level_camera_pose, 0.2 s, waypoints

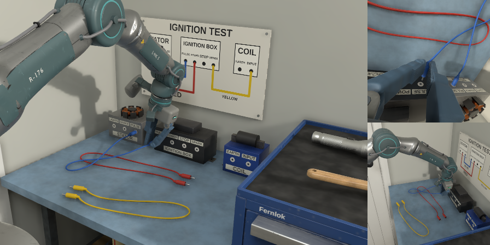R -94 500 1109, -23 96 15, -81 -27 52, 9. Base. Camera 1351, 1 36 93, 100 -3 0
R476625527477596515419473552009 B500500500

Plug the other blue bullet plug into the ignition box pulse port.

R477625529477596515419473552007
